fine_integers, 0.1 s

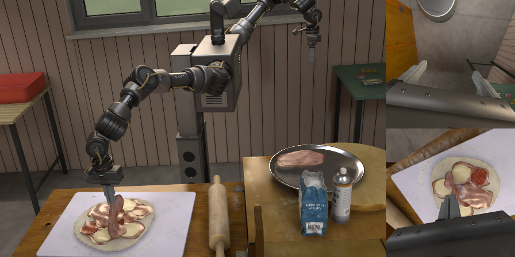R -215 -809 159, 5 -3 -100, -100 5 -5, 2. L 478 296 308, 0 0 -100, 0 100 0, 110. Base. Camera 378 -1933 978, -22 88 -43, 98 20 -9
-21482,-80925,15863,-21482,22678,-855,186,47800,29576,30833,2,-31408,18,11000,0,0,0

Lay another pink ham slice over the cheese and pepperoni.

-26702,-80651,11233,-21694,22867,-2261,0,47804,29633,30813,3,-31415,9,11000,13,15,1
